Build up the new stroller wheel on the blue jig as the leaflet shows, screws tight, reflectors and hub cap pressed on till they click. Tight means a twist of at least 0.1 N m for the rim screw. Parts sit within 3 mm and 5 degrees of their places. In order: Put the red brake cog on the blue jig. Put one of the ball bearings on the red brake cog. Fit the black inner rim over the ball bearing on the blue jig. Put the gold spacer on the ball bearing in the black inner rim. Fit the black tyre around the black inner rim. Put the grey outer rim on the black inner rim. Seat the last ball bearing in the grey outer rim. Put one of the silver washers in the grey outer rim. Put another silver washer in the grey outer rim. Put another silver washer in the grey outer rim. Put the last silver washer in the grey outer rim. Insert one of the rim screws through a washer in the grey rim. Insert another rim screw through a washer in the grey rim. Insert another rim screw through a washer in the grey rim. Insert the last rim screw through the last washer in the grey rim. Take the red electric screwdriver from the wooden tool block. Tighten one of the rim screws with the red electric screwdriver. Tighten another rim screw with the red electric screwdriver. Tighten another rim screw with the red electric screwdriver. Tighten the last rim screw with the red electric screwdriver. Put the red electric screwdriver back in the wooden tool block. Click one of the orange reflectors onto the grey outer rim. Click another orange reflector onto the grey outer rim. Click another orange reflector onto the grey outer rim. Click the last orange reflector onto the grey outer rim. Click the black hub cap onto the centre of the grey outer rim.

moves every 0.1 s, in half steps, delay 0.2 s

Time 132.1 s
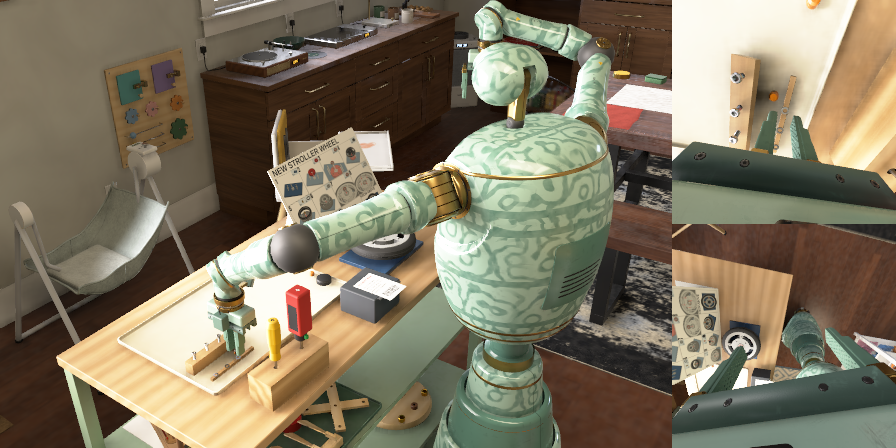C528 R601648719500600500598500478110e668615702 L433751572500600501580500441020e475655527

L500522500
L499512498
hold
hold
L503500501500500500489
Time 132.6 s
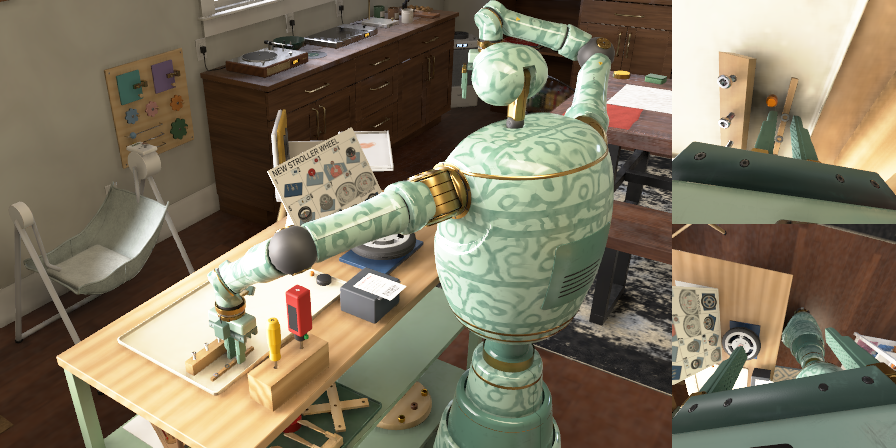C528 R601648719500600500598500478110e668615702 L433755571500600500580500441020e474657530

hold
hold
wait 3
L500468500
L500436500
L501412502
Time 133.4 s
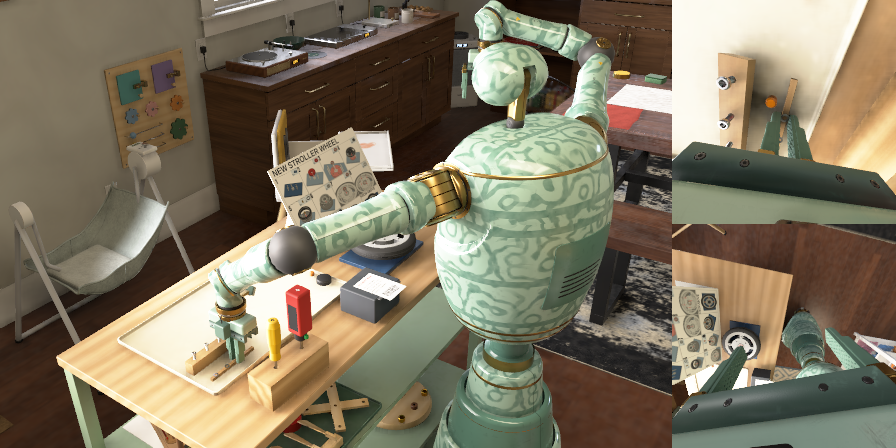C528 R601648719500600500598500478110e668615702 L433753572500600500580500441011e475656529

L507404512
L526420535499504498500
L544444562499508498500
L555472579499512498500
L563492586500512500500
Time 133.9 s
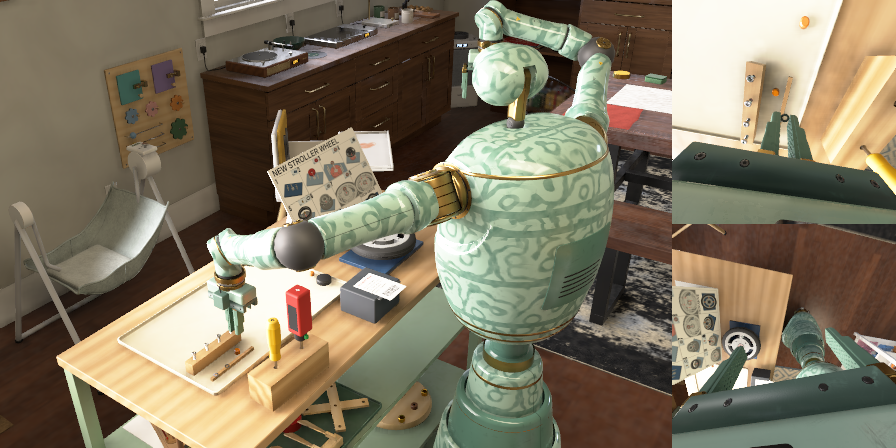C528 R601648719500600500598500478110e668615702 L437733577499600500579500439011e477651524

L563504586502510499500
L563506588501510497500
L563504588499512498500e474522557
L563502586500512500500e475516563
L563502586500512500500
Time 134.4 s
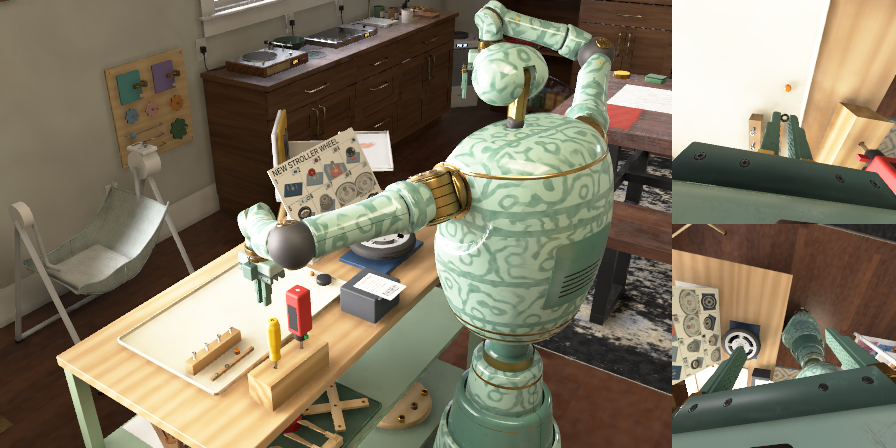C528 R601648719500600500598500478110e668615702 L453732600500600500573500431011e471656535

L565504587500512500500
L563504588502510499500
L563504586502510499500
L563504586500512500500
L563504586500512500500
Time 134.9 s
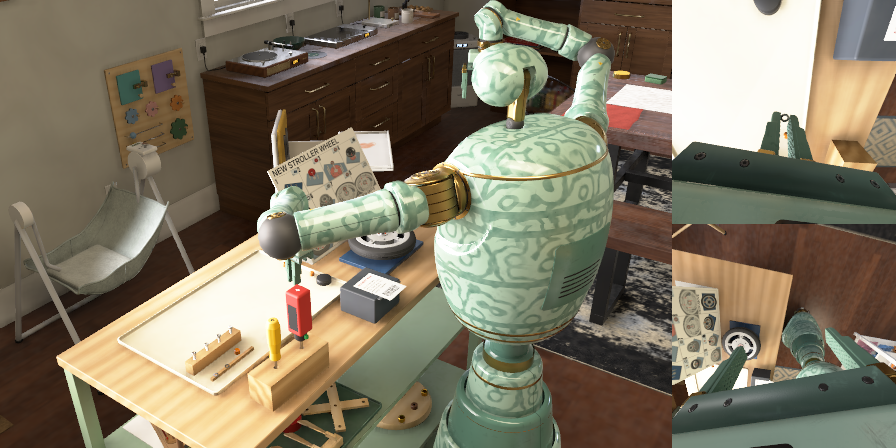C528 R601648719500600500598500478110e668615702 L470733624500600500565500424011e466662555

L563502586502510499500
L563502588502510499500
L563504586500512500500
L565504586500512500500
L562504585503510501500
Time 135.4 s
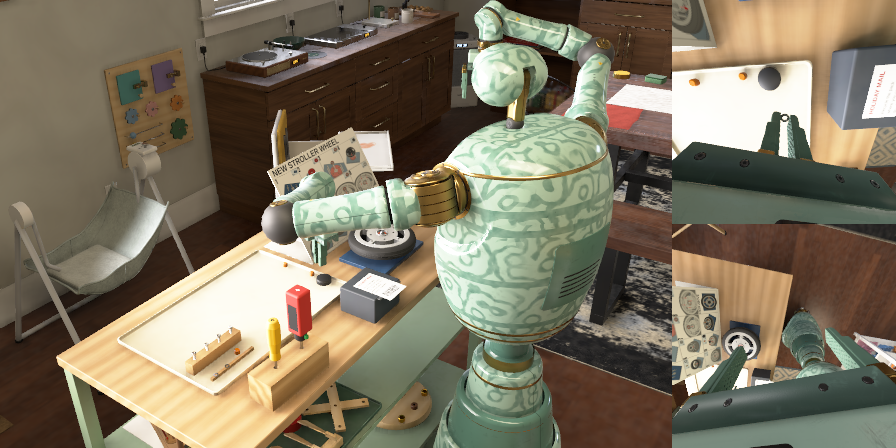C528 R601648719500600500598500478110e668615702 L488734650500600499556499417011e467666582

L563504586503510501500
L563502586502512499500
L563502586502512499500
L562504585501512502500
L561504583501510502500
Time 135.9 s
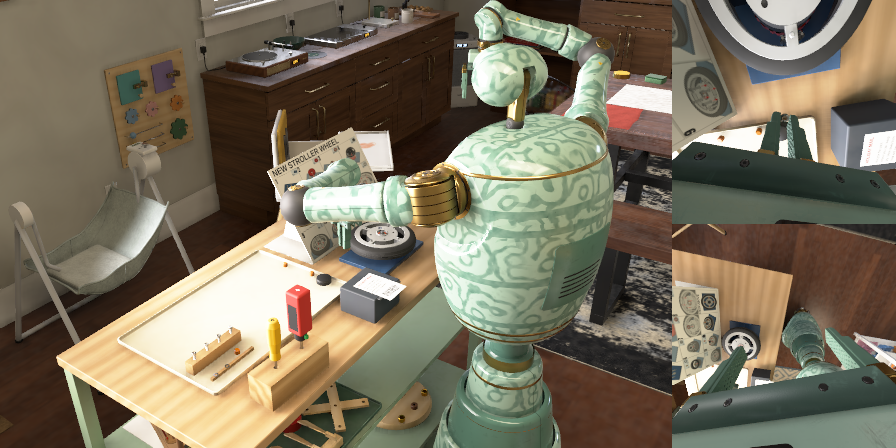C528 R601648719500600500598500478110e668615702 L503735671501600499548499412011e478669606

L551502570502508499500
L536502550502506499500
L518502527
L506500508503502501500
hold
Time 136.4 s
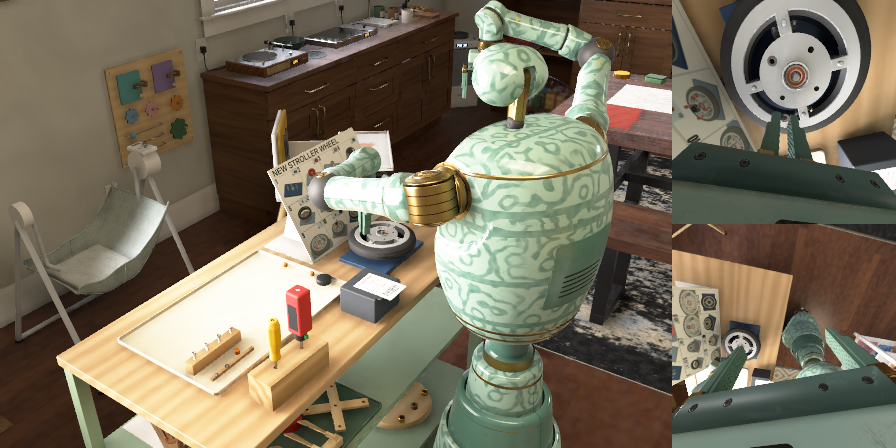C528 R601648719500600500598500478110e668615702 L516736689500600499541499409011e491671622

hold
hold
hold
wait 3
L507506506
L513514510
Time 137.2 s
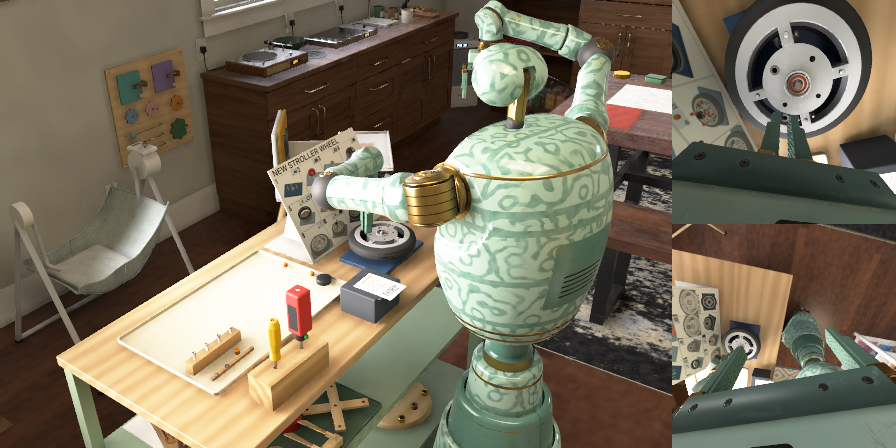C528 R601648719500600500598500478110e668615702 L516736689500600500541500409011e491671622

L512516508
L505514502
L500508500
hold
hold
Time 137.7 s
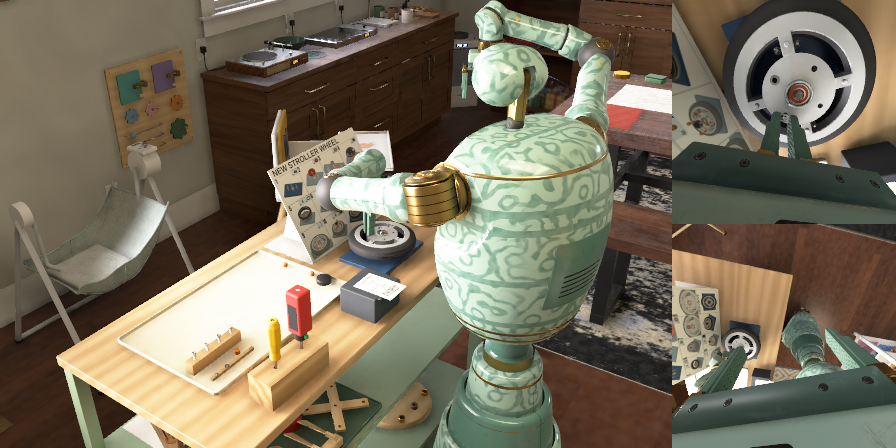C528 R601648719500600500598500478110e668615702 L518740691500600500541500409011e493673624

L502500499
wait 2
L499498498500500500506
hold
L500500500
hold
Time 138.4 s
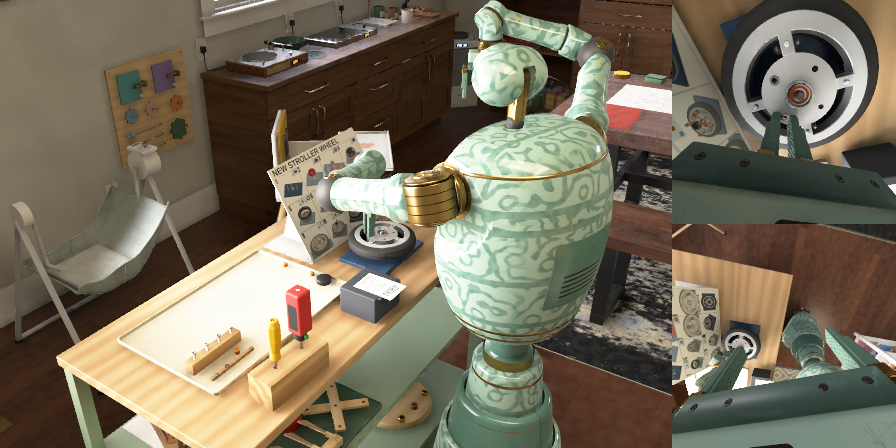C528 R601648719500600500598500478110e668615702 L518740691500600500541500409017e493673623

L501494497
L498466494
L489442485
L468450455500496500500e449464463
L446474425499490498500
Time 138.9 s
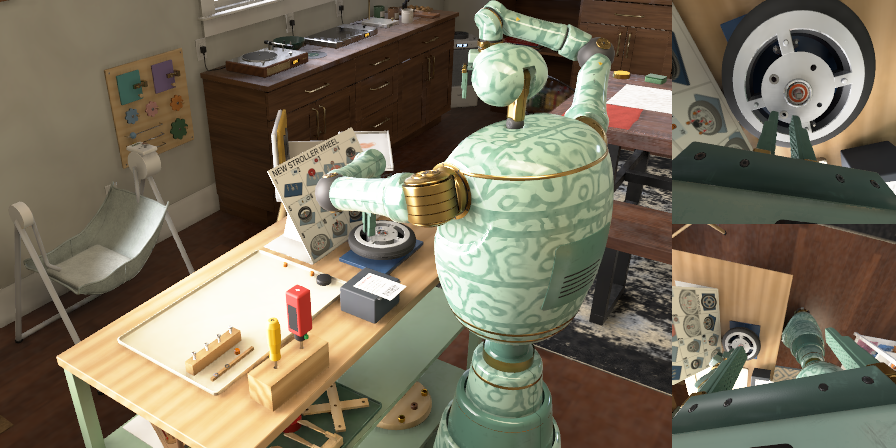C528 R601648719500600500598500478110e668615702 L517734690500600500541500409017e491669622

L433490409499488498500
L430498406500488500500
L432502405498488501500
L434502406497488499500
L433502404497490499500
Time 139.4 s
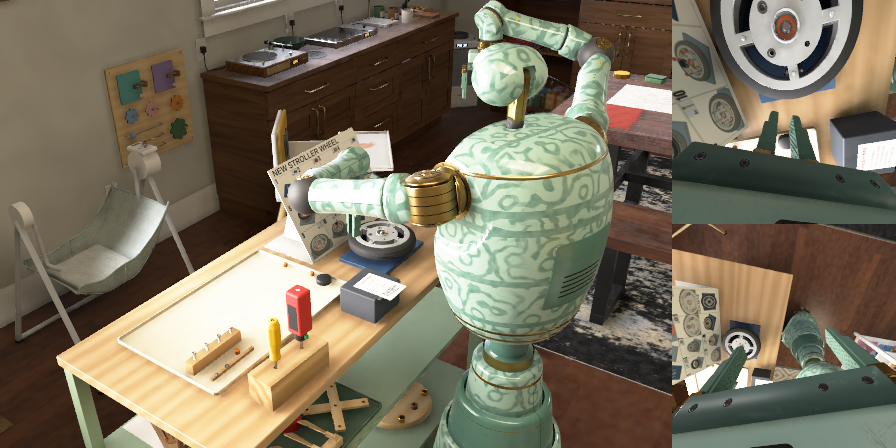C528 R601648719500600500598500478110e668615702 L502730670500600501548501413017e473666600

L432502405497490499500
L431502403497488499500
L432502405498488501503
L433502404498490501500
L433502404500490500500
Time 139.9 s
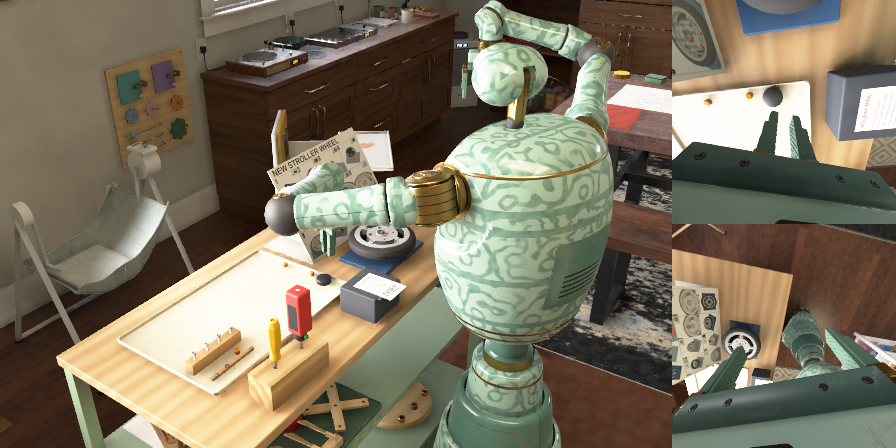C528 R601648719500600500598500478110e668615702 L485730645500600501557500418017e466663572

L434500406499488498500
L432500407497488499500
L435500408498490501500
L432500407500490500500
L434502406500488500500
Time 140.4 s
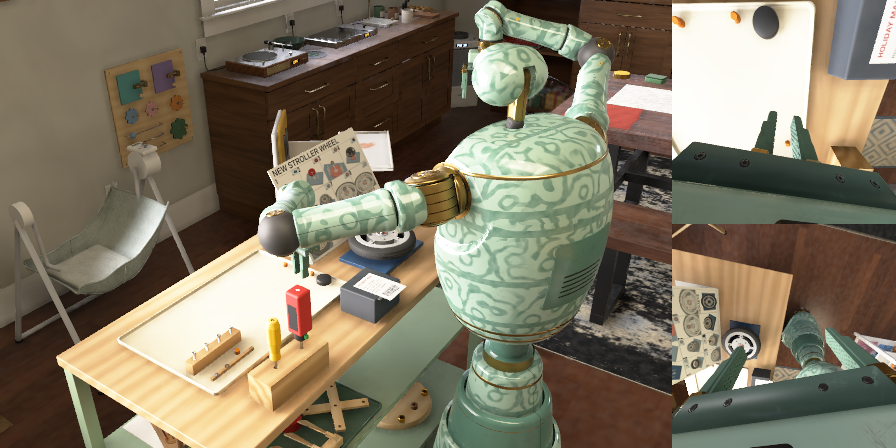C528 R601648719500600500598500478110e668615702 L465731617500600500566500425020e468659546

L435500408498488501500
L434500406498490501500
L432500407500490500500
L434500406500488500500
L433500409500488500500
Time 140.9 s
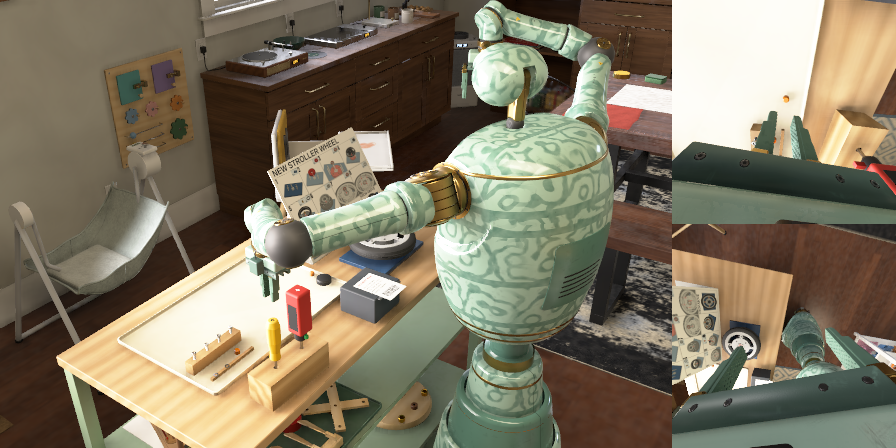C528 R601648719500600500598500478110e668615702 L449731595500600500572500431020e474653529

L433506409500488500500
L437516414498490501500
L449542426498492501500
L461566445499494503500
L479572470
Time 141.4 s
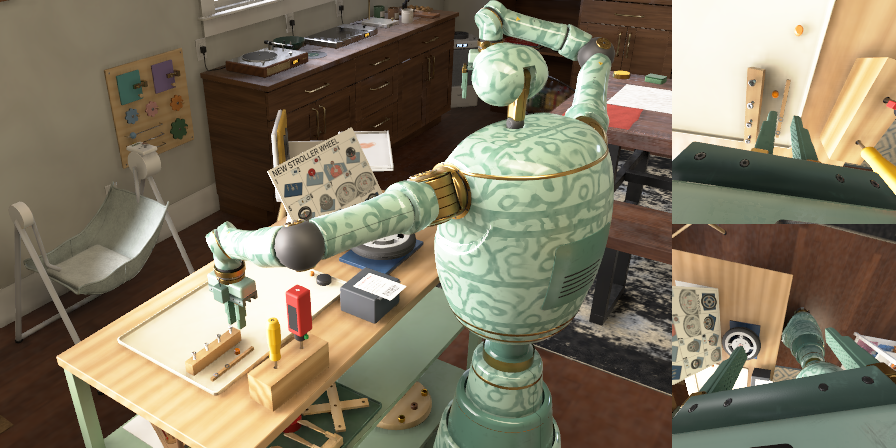C528 R601648719500600500598500478110e668615702 L432734571501600500579499439020e478651523

L493562488
L499538498500500500500
hold
hold
hold
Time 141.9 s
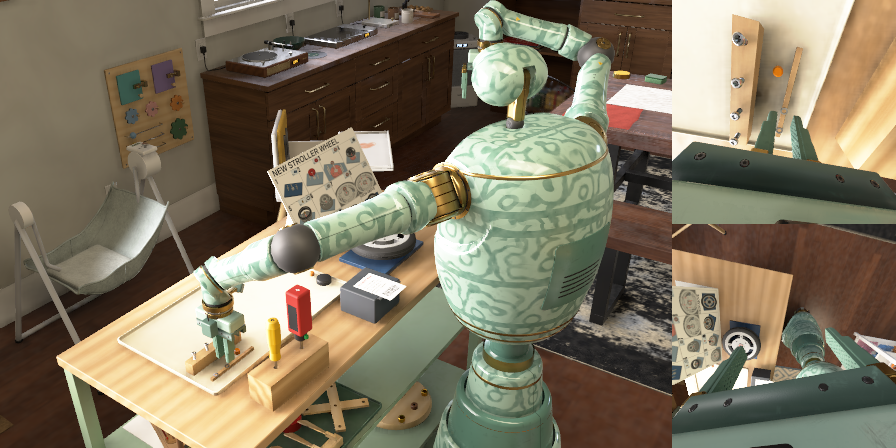C528 R601648719500600500598500478110e668615702 L428749565501600500580499440020e476654527

hold
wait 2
L503514501
L503528503
L503530501
L502524499
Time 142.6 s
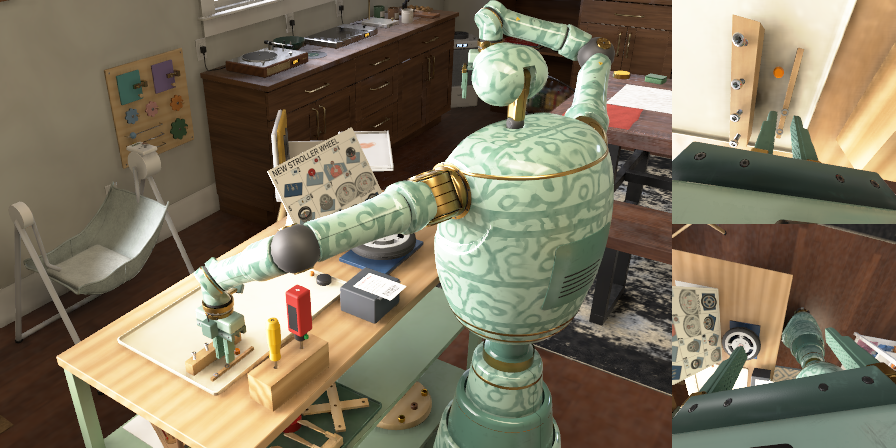C528 R601648719500600500598500478110e668615702 L428751565500600500580500440020e475655528

L502512499501500502500
hold
hold
hold
L499500498500500500489
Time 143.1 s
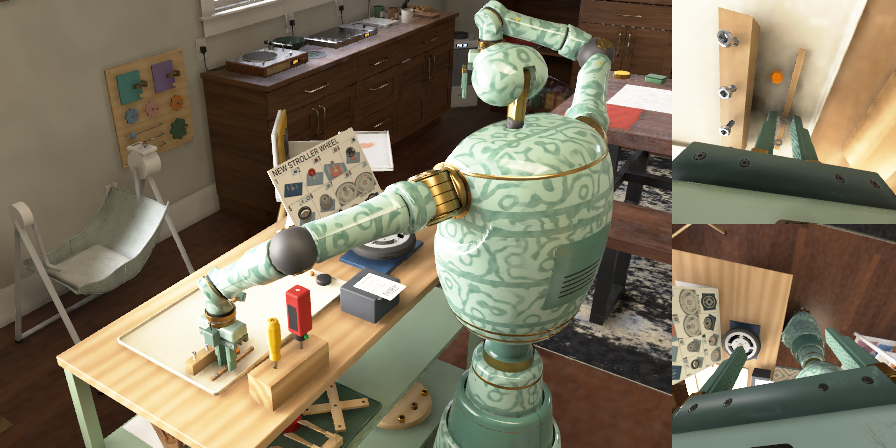C528 R601648719500600500598500478110e668615702 L429755565500600500580500440020e475657529

hold
hold
hold
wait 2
L500466500
L501432502
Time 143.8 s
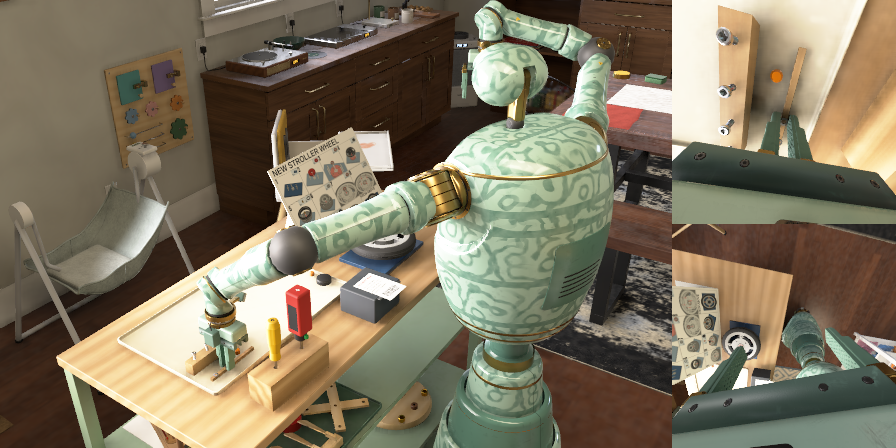C528 R601648719500600500598500478110e668615702 L429755565500600500580500440011e475657529

L505406507
L514400518500498500500
L534420544500494500500
L551452570499490498500
L562480585499490498500
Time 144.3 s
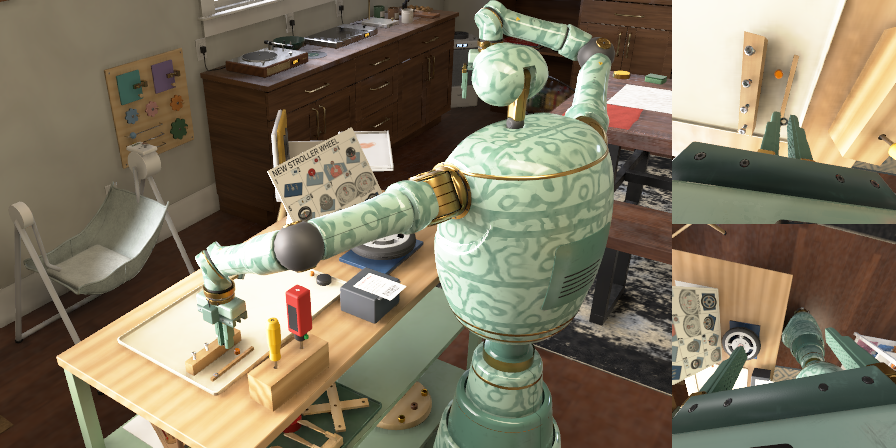C528 R601648719500600500598500478110e668615702 L431735568499600500581501441011e479650522

L568496593499490498500
L569504592500490500500
L569504590500490500500
L569504592502490499500e474522550
L568504593502488499500e473516559
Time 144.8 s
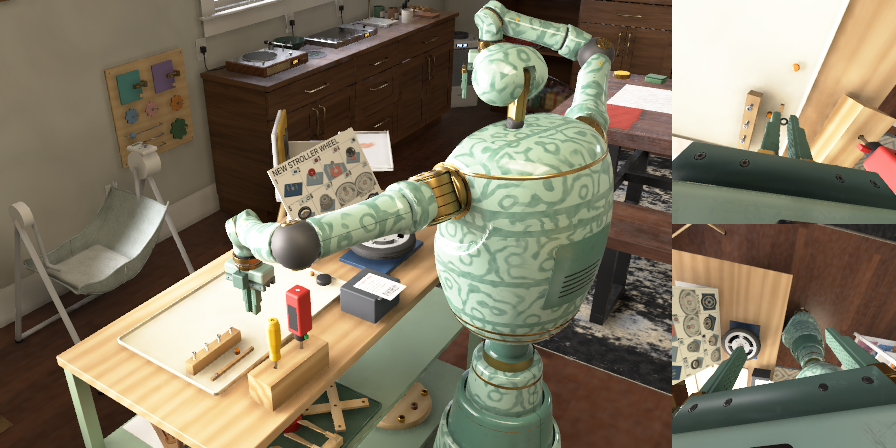C528 R601648719500600500598500478110e668615702 L449732594499600499587500450011e474654529

L567502591500488500500e474520567
L569504590499490498500e477524573
L571504590502490499500
L570502588502490499500
L573504584500490500500
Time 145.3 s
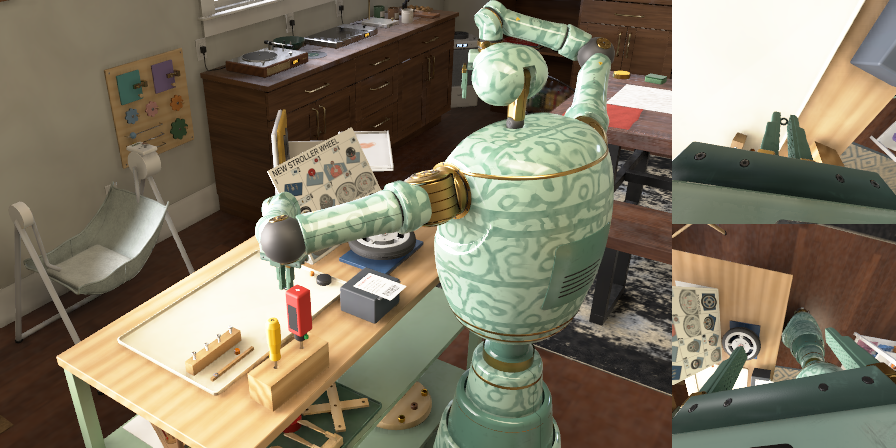C528 R601648719500600500598500478110e668615702 L467733618500600500591500459011e467660548

L577504585500490500500
L578504582502490499500
L579504579502488499500
L580504577500488500500
L583502578500490500500
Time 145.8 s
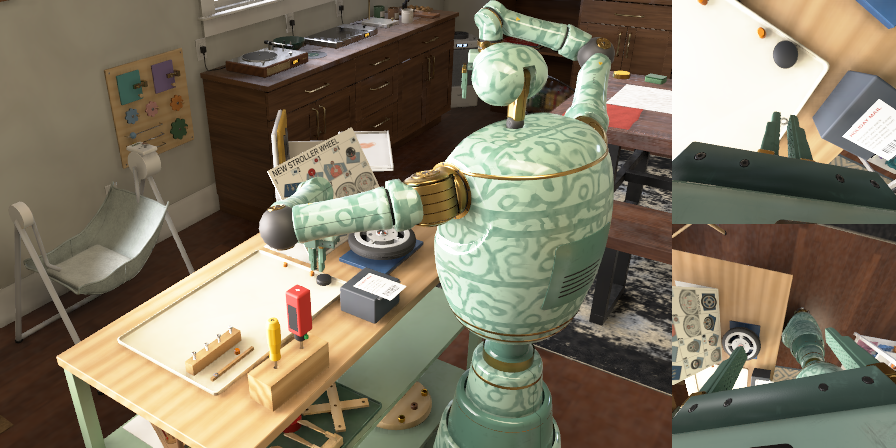C528 R601648719500600500598500478110e668615702 L485734639500600500595500467011e466665573

L584502580502490499500
L581502579503490501500
L583504578503490501500
L582504576502490499500
L580502577502490499500
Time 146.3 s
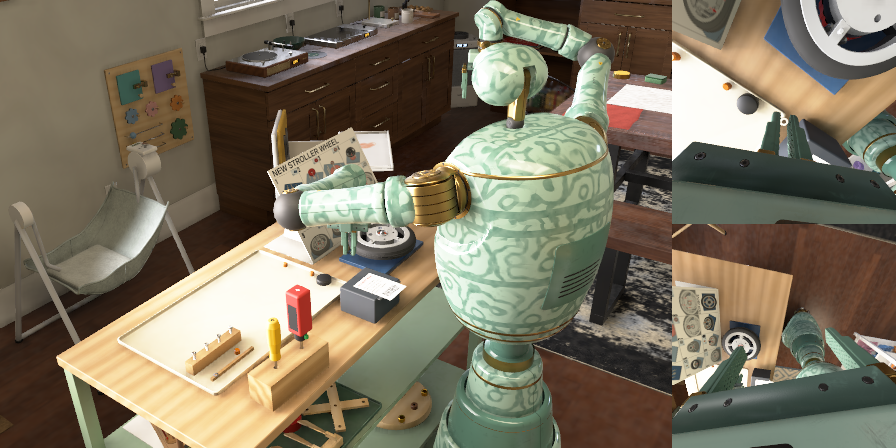C528 R601648719500600500598500478110e668615702 L507735660500600499597500477011e474668600

L578502576502490499500
L567502565502492499500
L551502548502494499500
L525500524
L508500508
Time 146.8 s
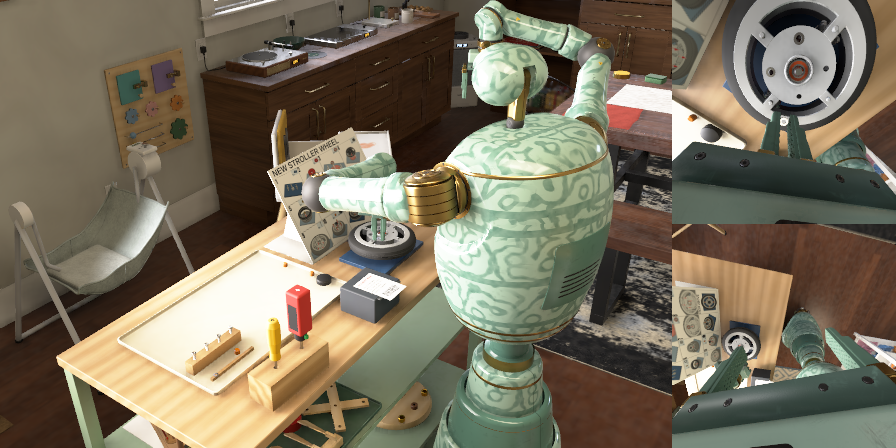C528 R601648719500600500598500478110e668615702 L527736679500600499599500486011e489669620

hold
hold
hold
hold
hold
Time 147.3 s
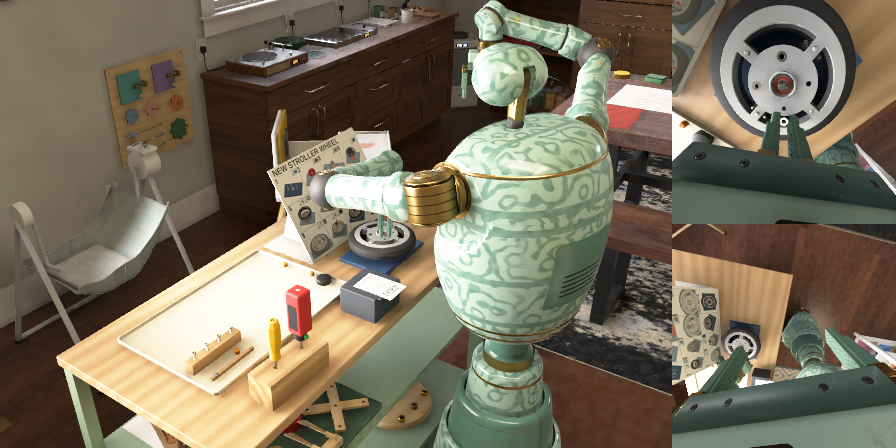C528 R601648719500600500598500478110e668615702 L529736682500600500599500486011e490669621

hold
hold
L499506509
L499514518
L501516513
L502514504501500502500
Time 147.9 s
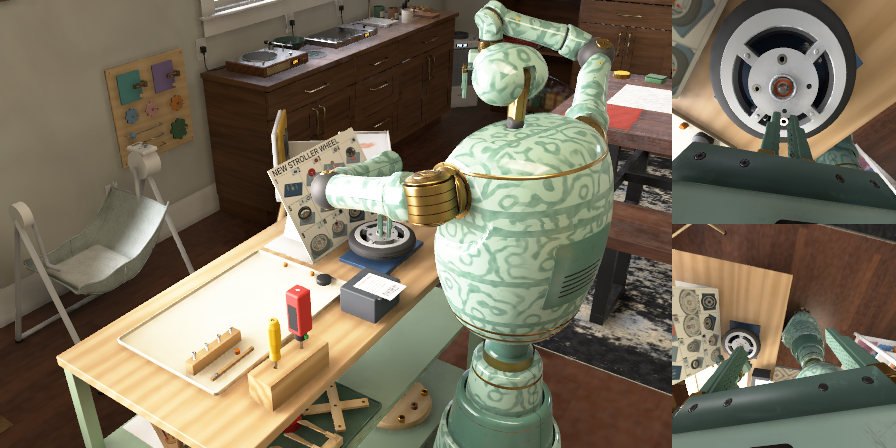C528 R601648719500600500598500478110e668615702 L529738684501600500599499486011e491671622

L500510500
hold
hold
hold
L499498498500500500506
hold
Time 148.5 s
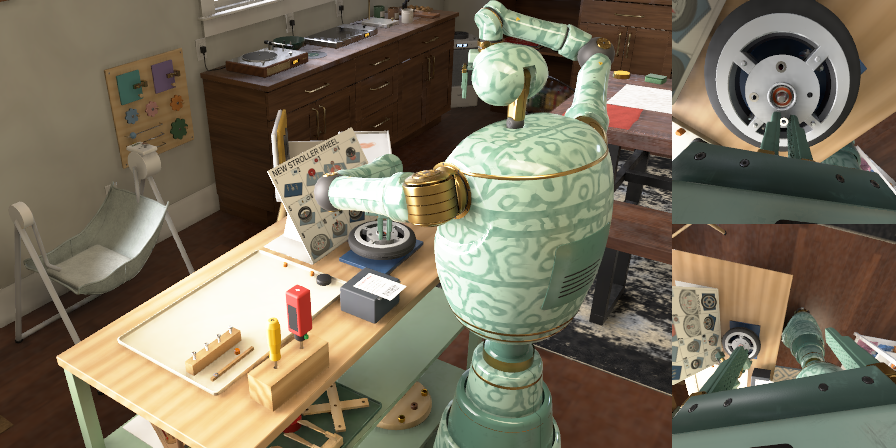C528 R601648719500600500598500478110e668615702 L529740684500600500599500486011e492672623

hold
hold
L499482498
L495452493
L476442475500502500500
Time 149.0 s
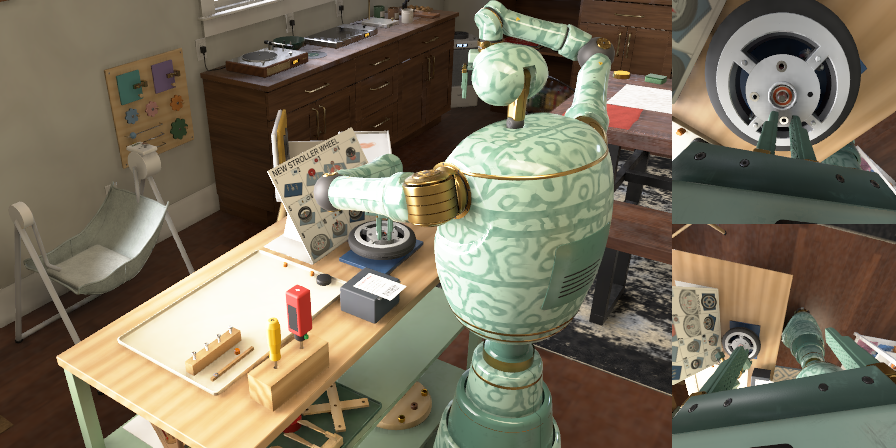C528 R601648719500600500598500478110e668615702 L529737684500600500599500486017e492671623

L450460448499506498500
L428482426499510498500
L420496419498510501500
L419500417498510501503
L419502417497510499500
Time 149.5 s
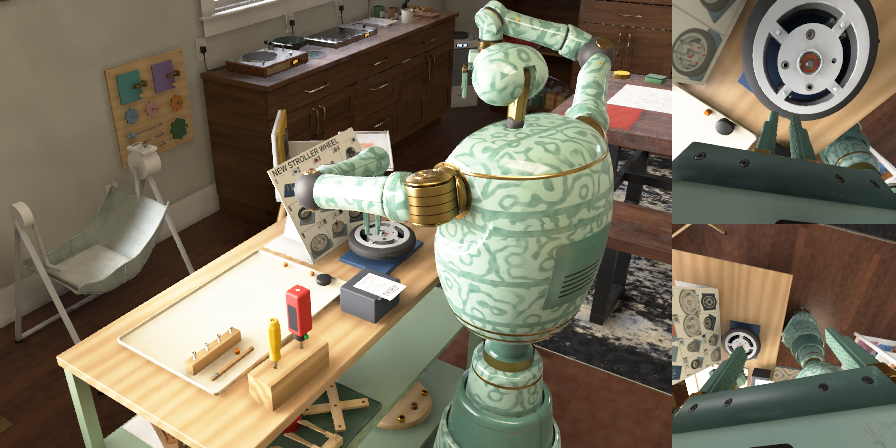C528 R601648719500600500598500478110e668615702 L513730668499600501598501480018e478665608

L420502419497510499500
L419502417498510501500
L419502417498510501500
L421502416498510501500
L422500418499510498500
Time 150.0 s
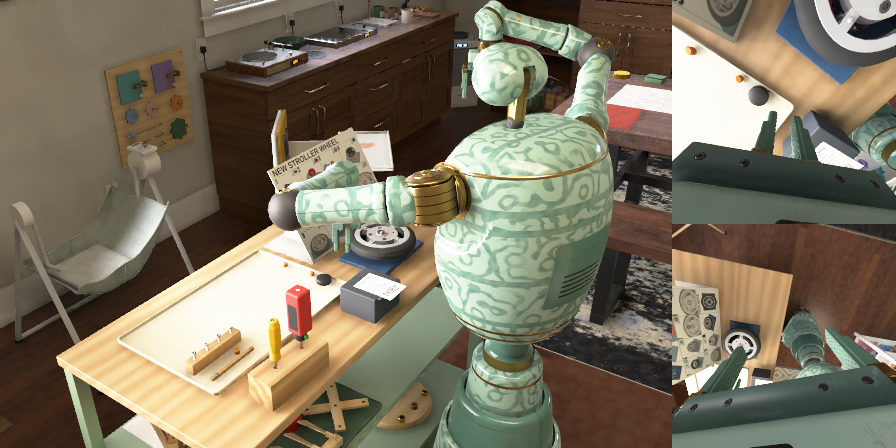C528 R601648719500600500598500478110e668615702 L492730646500600500596500471020e467664581

L419500417499510498500
L421502416498510501500
L425500416498508501500
L428500413498508501500
L430500412500510500500
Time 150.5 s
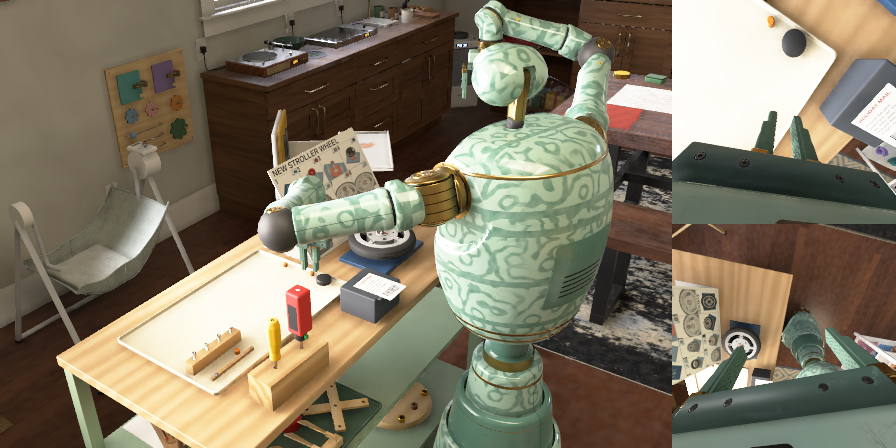C528 R601648719500600500598500478110e668615702 L473731626500600500593500463020e466661555

L431500410500510500500
L433500409498510501500
L433500409498510501500
L433500409500510500500
L434502406500510500500
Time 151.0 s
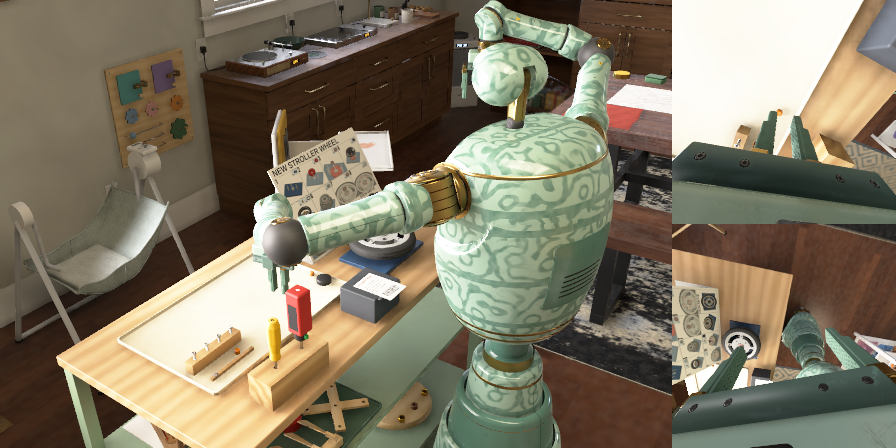C528 R601648719500600500598500478110e668615702 L455731602500600500589500454020e472656534

L435500408500510500500
L435500408498510501500
L433500409498508501500
L435504408500510500500
L435508408500510500500
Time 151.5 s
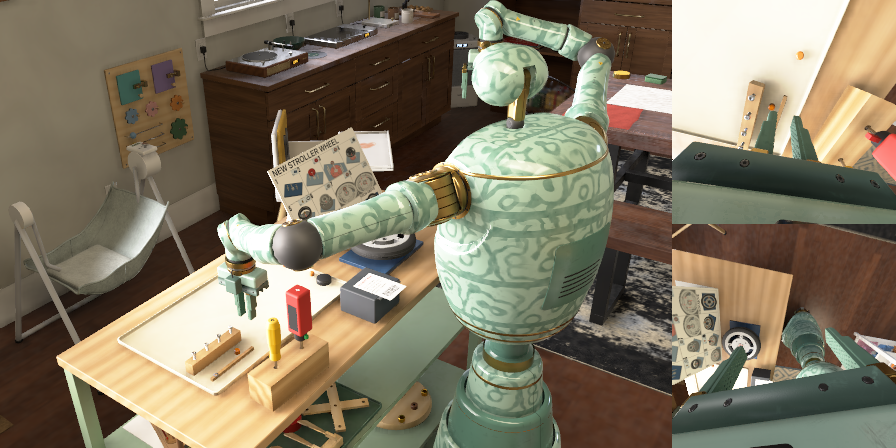C528 R601648719500600500598500478110e668615702 L437731577501600500585499447020e478651523

L442528420501510502500
L454556437
L470570460498504501500
L488570481
L498550494
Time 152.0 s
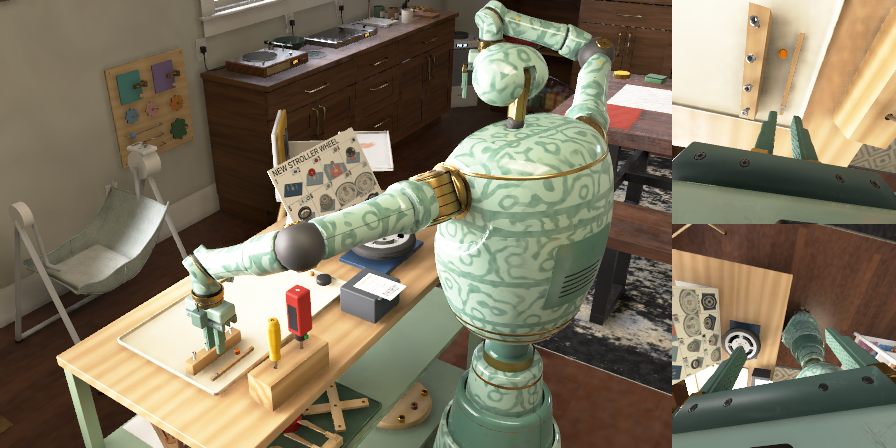C528 R601648719500600500598500478110e668615702 L423742558501600500581499441020e477652524

L500524500
hold
L501498502501500502500
hold
hold
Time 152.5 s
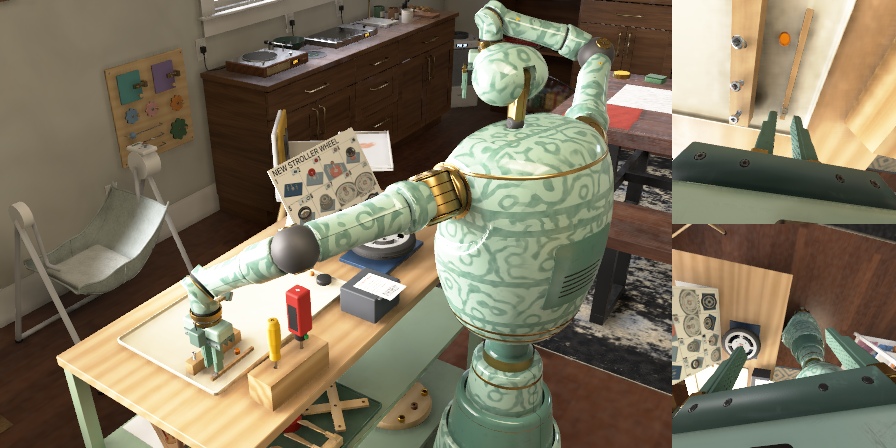C528 R601648719500600500598500478110e668615702 L423749557500600500581500441020e476655527

hold
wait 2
L503514501
L503526501
L502528499
L500522500
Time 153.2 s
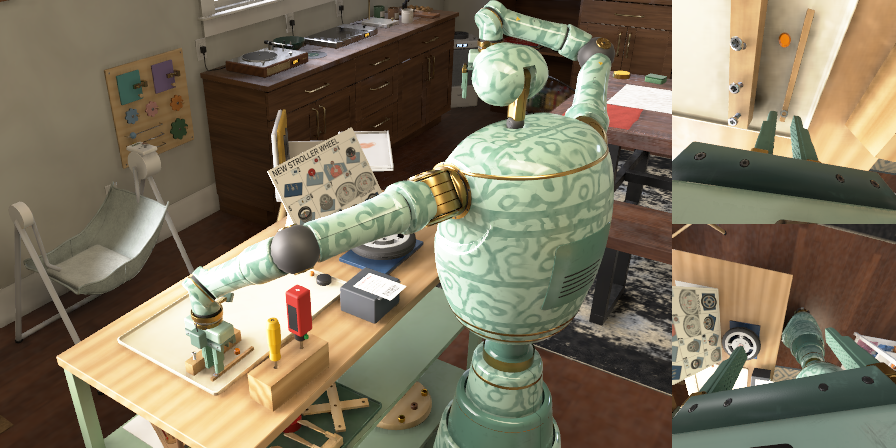C528 R601648719500600500598500478110e668615702 L423751558500600500581500441020e475656528

L500512500
hold
hold
L502498499500500500489
hold
hold
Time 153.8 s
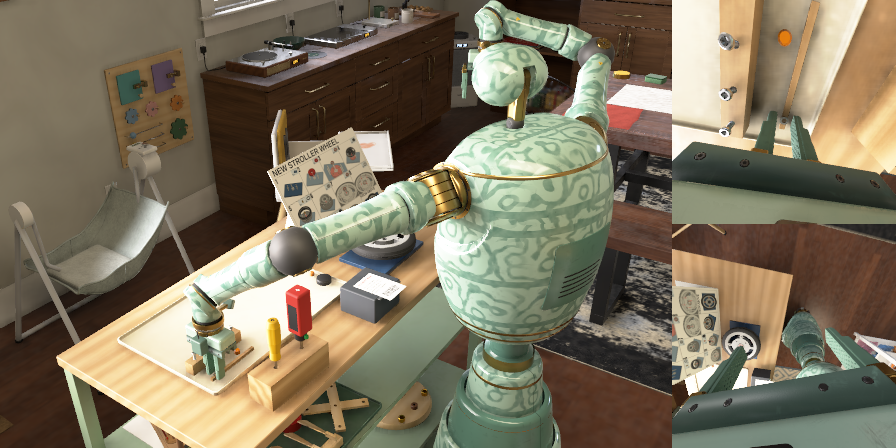C528 R601648719500600500598500478110e668615702 L423754558500600500581500441016e474657529

hold
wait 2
L499468498
L500434500
L504408505
L513404516
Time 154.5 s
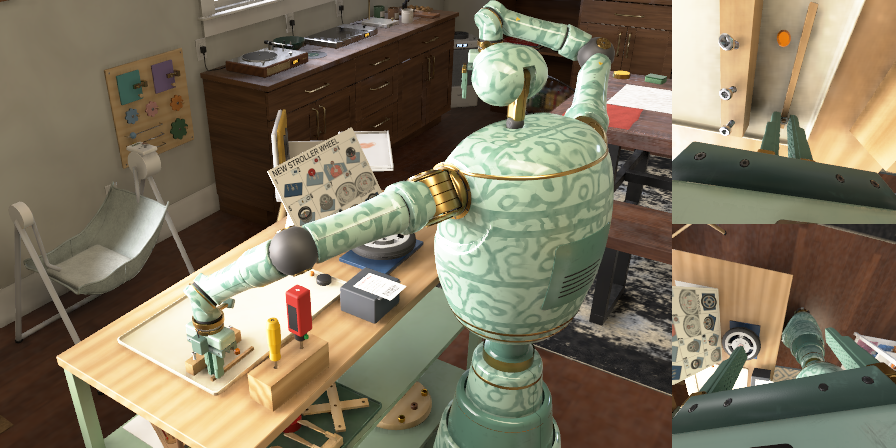C528 R601648719500600500598500478110e668615702 L423748558500600500581500441011e476654526

Re502500499 L534422540500504500500e519482473
L553450564500508500500
L567478580499510498500
L570496583499510498500
L572504587502510499500
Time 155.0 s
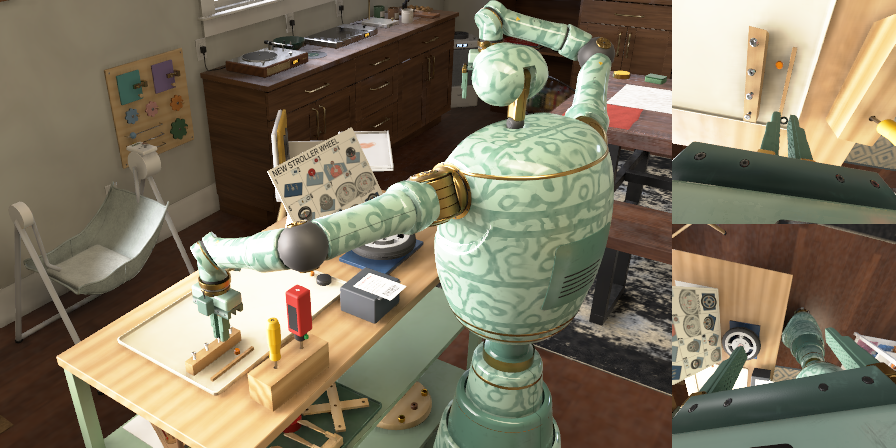C528 R601648719500600500598500478110e668615702 L431731568499600500578501438011e480649521

L573504586502510499500
L573504586499508498500
L571502585499508498500
L573504586502510499500
L573504584502510499500
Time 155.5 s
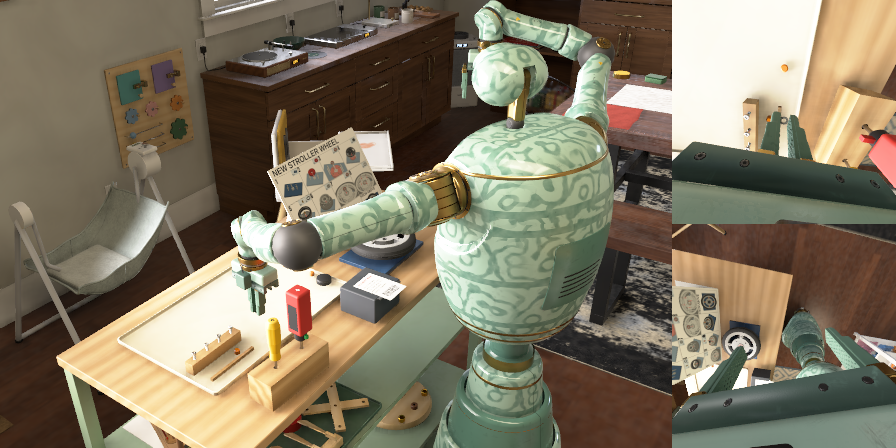C528 R601648719500600500598500478110e668615702 L450732591499600499573500431011e475653529

L571502585500510500500
L571502585500510500500e475522574
L573504586502510499500
L573502584502510499500
L573504584500510500500
